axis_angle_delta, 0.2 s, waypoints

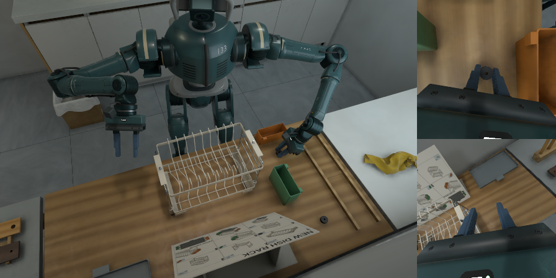R 462 -300 309, 70 -12 -70, -17 -99 0, 44. L 361 312 17, -4 -42 -91, -100 8 1, 26. Base. Camera 915 -128 1000, -56 11 -82, 15 99 3

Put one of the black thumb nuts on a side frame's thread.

left position: 0.1 0.0 1.9; rotation: 0.00 0.00 1.00 1.0; gripper: 0.0
base: 0.0 0.0 0.0
